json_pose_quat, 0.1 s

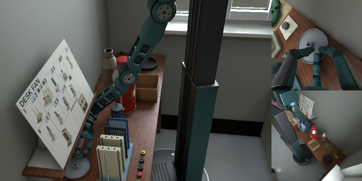R 509 183 30, 40 59 -71, 1 -77 -63, 12, tips 0 -16 153, 13 8 152, -11 6 151. Base. Camera 353 1135 1094, -11 -79 -60, -99 16 -3
{"arm": {"position": [0.509, 0.183, 0.030], "rotation": [0.331, -0.922, 0.062, -0.193], "gripper": 0.012, "thumb": [0.000, -0.016, 0.153], "index": [0.013, 0.008, 0.152], "middle": [-0.011, 0.006, 0.151]}, "base": [0.000, 0.000, 0.000]}

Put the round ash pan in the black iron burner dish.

{"arm": {"position": [0.511, 0.185, 0.025], "rotation": [0.322, -0.924, 0.070, -0.193], "gripper": 0.015, "index": [0.014, 0.008, 0.152], "middle": [-0.014, 0.009, 0.153]}}
